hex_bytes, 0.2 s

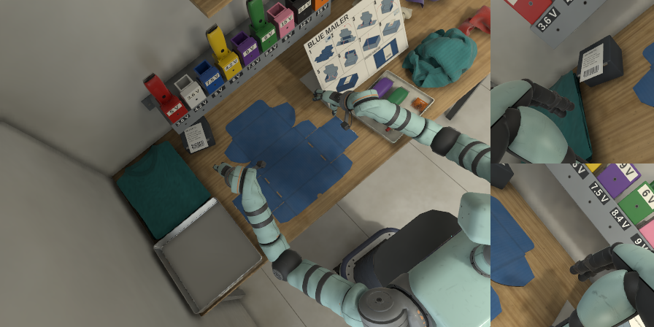R 73 1100 605, -19 97 17, -72 -26 65, 77, tips 13 -4 105, 18 85 106, 3 87 106. L -255 1057 351, -4 100 4, 81 5 -59, 78, tips 13 5 105, 18 -85 106, 3 -87 106. Base. Camera 1268, -18 92 34, 98 19 0

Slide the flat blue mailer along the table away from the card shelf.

7EB87F8748008008001D680082B80A8007DD8088007E78078397908CB87282893F2AA8017608217FF85B81E80081F806800800800
